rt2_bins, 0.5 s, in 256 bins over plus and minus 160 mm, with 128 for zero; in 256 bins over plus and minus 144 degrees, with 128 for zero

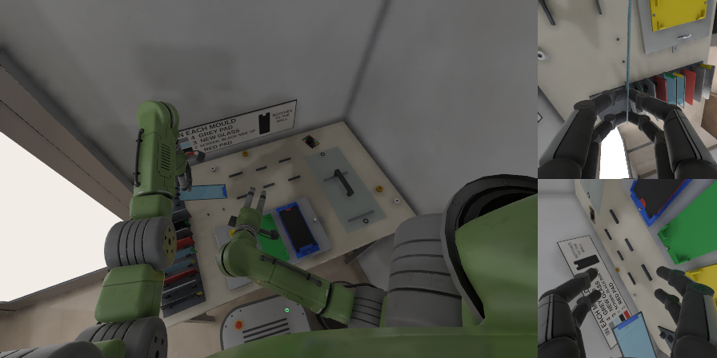R 433 -57 131, 76 -29 -59, -46 41 -79, 82, tips 18 -49 147, 18 49 147, -18 49 147, -18 -49 147. L 535 150 170, -20 8 -98, -97 16 21, 0, tips 18 5 145, 18 -5 144, -18 -5 144, -18 5 144. Base. Head -15 58. Camera 100 -19 824, 51 -14 -85, -26 -97 0

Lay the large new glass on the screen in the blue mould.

0 136 164 141 115 121 134 88 128 128 128 128 128 128 128 128 128 128 128 128 105 48 128 127 135 120 255 128 128 128 128 128 128 128 128 128 128 128 128 128 128 128 128 128
